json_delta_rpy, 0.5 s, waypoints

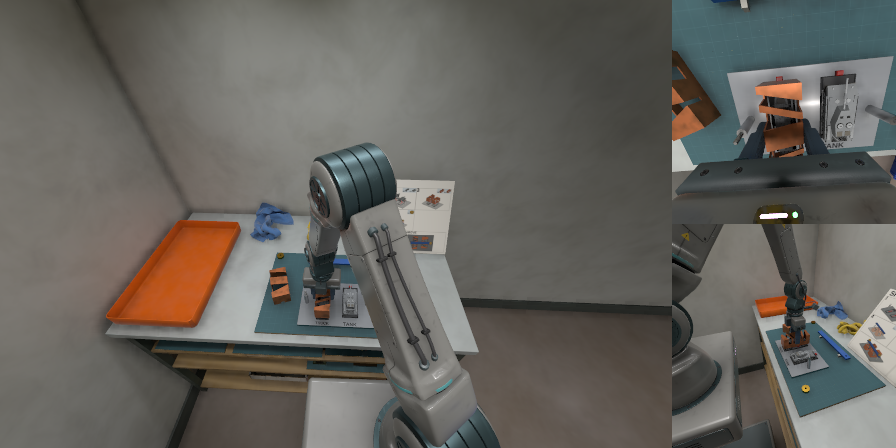R 431 208 870, 0 0 -100, -2 -100 0, 47. Base. Camera 6 153 1594, 73 2 -69, 3 -100 0

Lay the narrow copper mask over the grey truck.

{"arm": {"position": {"x": 0.3, "y": 0.4, "z": -19.4}, "rotation": {"roll": 0.1, "pitch": -0.1, "yaw": 0.0}, "grip": 0.33}}
